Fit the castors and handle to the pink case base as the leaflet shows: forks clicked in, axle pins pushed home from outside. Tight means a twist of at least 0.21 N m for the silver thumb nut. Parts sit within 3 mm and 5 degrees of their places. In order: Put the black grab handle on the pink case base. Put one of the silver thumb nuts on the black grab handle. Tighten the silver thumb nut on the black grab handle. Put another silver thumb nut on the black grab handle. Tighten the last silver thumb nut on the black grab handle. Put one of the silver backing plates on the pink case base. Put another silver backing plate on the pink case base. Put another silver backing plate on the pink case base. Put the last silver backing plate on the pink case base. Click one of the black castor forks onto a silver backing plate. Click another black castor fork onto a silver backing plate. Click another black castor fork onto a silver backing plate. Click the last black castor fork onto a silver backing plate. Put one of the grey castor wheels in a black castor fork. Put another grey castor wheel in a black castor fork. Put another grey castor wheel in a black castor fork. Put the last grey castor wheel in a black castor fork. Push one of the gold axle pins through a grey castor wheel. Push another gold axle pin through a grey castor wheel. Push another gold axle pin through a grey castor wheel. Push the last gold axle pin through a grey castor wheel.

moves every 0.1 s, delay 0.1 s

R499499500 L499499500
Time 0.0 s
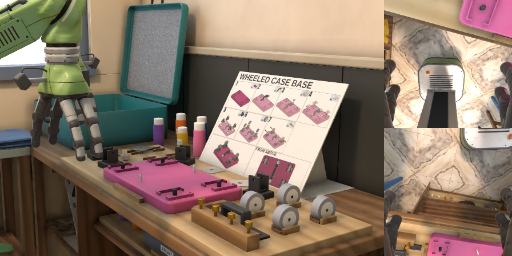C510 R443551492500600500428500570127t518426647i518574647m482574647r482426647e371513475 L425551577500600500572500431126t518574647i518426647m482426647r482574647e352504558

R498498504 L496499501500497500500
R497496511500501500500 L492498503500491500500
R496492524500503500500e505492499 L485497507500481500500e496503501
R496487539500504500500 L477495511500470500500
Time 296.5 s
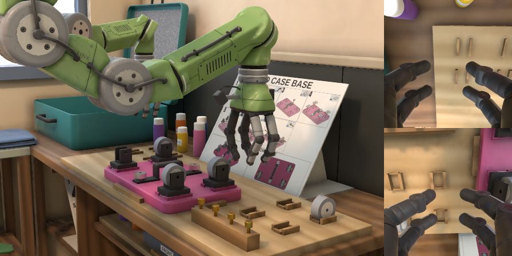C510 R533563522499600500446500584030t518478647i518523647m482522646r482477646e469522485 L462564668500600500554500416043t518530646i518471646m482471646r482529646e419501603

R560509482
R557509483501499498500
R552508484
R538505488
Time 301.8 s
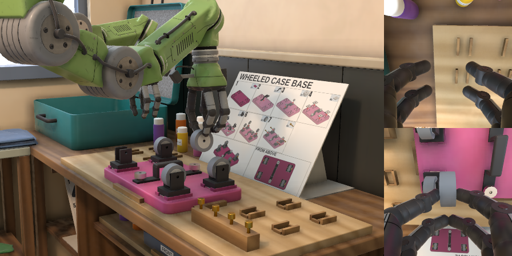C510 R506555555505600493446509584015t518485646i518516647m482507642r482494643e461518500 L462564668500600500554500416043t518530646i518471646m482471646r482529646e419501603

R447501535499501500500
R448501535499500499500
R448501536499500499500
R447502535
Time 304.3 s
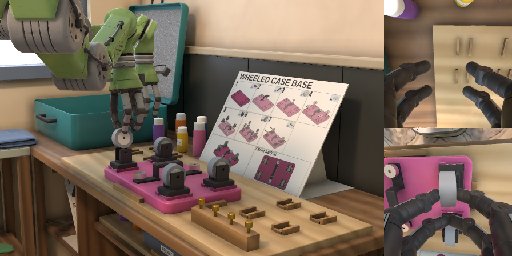C510 R459561588507599488448514584015t518485646i518516647m482507642r482494643e444517520 L462564668500600500554500416043t518530646i518471646m482471646r482529646e419501603

R499501499502500501500
R500501497503500502500
R500501497
Re500494496
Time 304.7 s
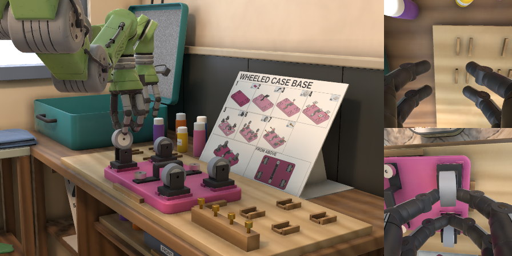C510 R459561588506599491448511584015t518485646i518516647m482507642r482494643e444519519 L462564668500600500554500416043t518530646i518471646m482471646r482529646e419501603

R500499498501500500500
hold
hold
R501501497503500502500
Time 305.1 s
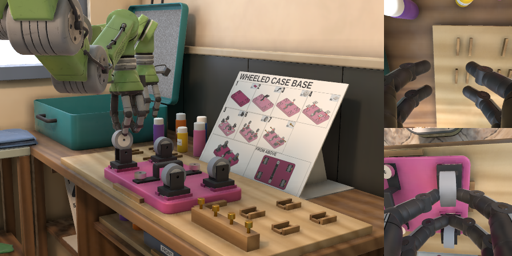C510 R459562587505600492448510585015t518485646i518516647m482507642r482494643e444518518 L462564668500600500554500416043t518530646i518471646m482471646r482529646e419501603

R502504495506500504500
R502509494507500504500
R502512495505500503500
R501513497503500502500
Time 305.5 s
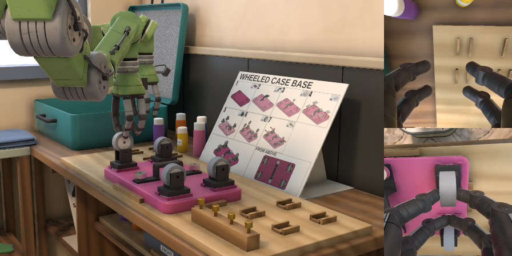C510 R460563587502600497447504585015t518485646i518516647m482507642r482494643e445522514 L462564668500600500554500416043t518530646i518471646m482471646r482529646e419501603

R500511498
R499507499
R499504499
hold
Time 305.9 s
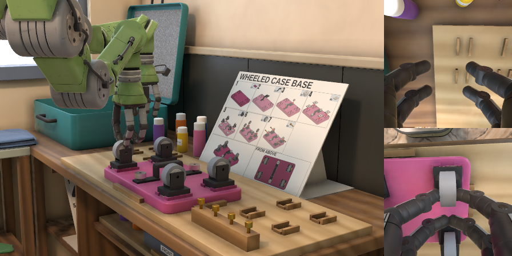C510 R460569586499600500447499585015t518485646i518516647m482507642r482494643e445525512 L462564668500600500554500416043t518530646i518471646m482471646r482529646e419501603

hold
hold
R500499498 L500488498
L499477498
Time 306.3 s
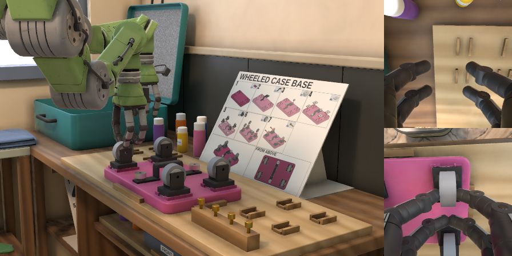C510 R460569586500600501447499585015t518485646i518516647m482507642r482494643e445525512 L462564668500600500554500416043t518530646i518471646m482471646r482529646e419501603

L499473499
L499478498
L500486498
L500494498
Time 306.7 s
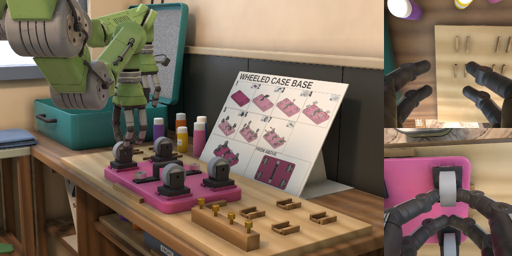C510 R460569586500600501447499585015t518485646i518516647m482507642r482494643e445525512 L462555668500600500554500416043t518530646i518471646m482471646r482529646e419498603

hold
hold
Rt500509497i500486495m500496499r500504499
Rt500503499i500495498m500499499r500501499
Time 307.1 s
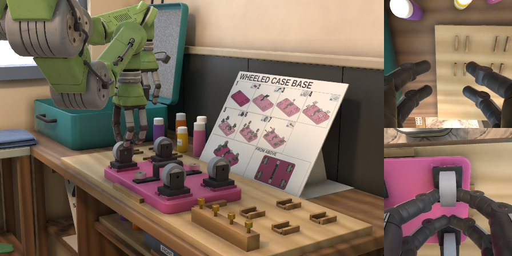C510 R460569586500600501447499585015t518485646i518516647m482507642r482494643e445525512 L462554668500600500554500416043t518530646i518471646m482471646r482529646e419497603

Rt500499500i500501500m500501500r500499500
Rt500499500m500501500r500499500
Rt500498500i500502500m500502500r500498500
Rt500498500i500502500m500502500r500498500
Rt500496500i500504500m500506501r500493501
